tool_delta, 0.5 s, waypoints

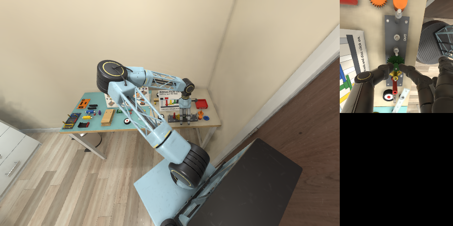R 115 752 628, 0 100 -4, 5 -4 -100, 9, tips 0 -18 175, 30 112 167, 0 14 178, -30 112 167. Base. Camera 1634, 0 77 64, 100 0 0

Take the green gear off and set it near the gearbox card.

R508499449500500501491t500508497i500488507m500486494r500488507 B500500500
